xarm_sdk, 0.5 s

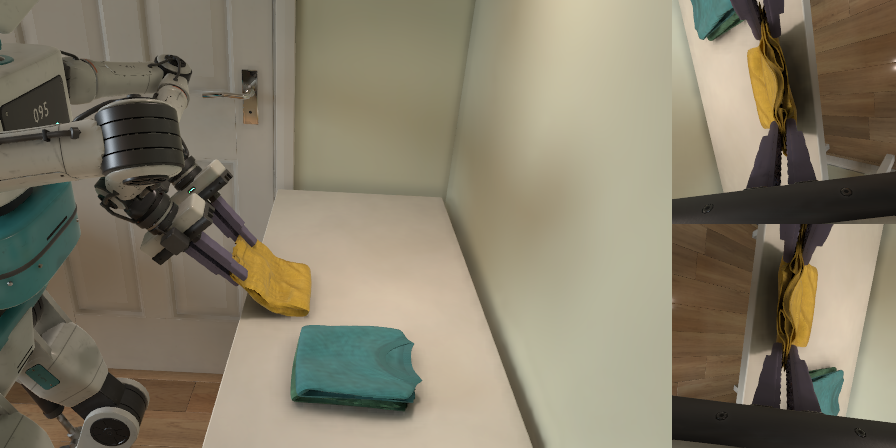R 421 40 83, 68 12 -73, 73 -5 68, 7. L 428 164 82, 66 -15 -74, -74 5 -67, 7. Base. Camera 532 -817 630, 7 89 -45, 100 -5 5
right.set_servo_cartesian([421.2, 39.8, 82.7, 137.0, -7.3, 92.7])
right.set_gripper_position(47)
left.set_servo_cartesian([427.7, 164.3, 82.3, -137.7, -4.3, -97.9])
left.set_gripper_position(49)
base.move(0.0, 0.0, 0.0)

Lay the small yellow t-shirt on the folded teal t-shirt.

right.set_servo_cartesian([438.3, 38.6, 119.8, 142.2, -8.2, 92.0])
right.set_gripper_position(42)
left.set_servo_cartesian([445.9, 163.5, 119.3, -142.7, -4.7, -97.6])
left.set_gripper_position(41)
base.move(-0.1, 0.0, 0.0)
